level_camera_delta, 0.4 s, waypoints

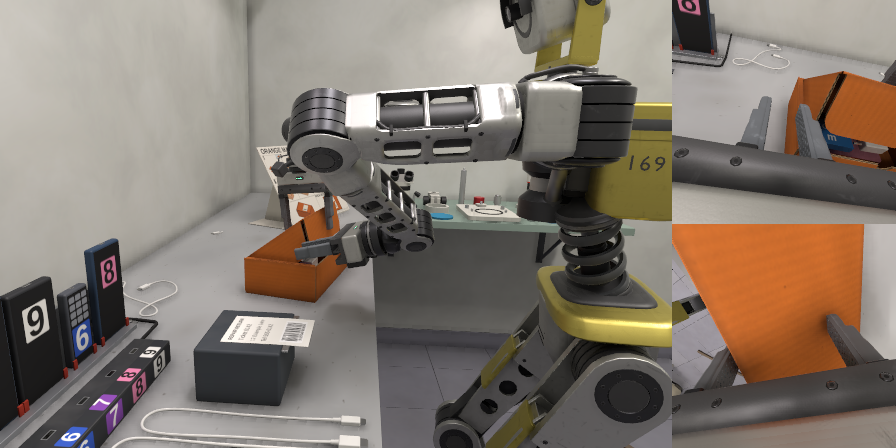R -57 227 952, 10 99 -4, -95 11 29, 90. L -52 236 781, -92 28 28, 28 -3 96, 29. Base. Camera 354, 1 23 97, 100 -2 0

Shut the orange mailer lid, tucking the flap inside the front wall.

R506522500506500518499 L499501500500500500500
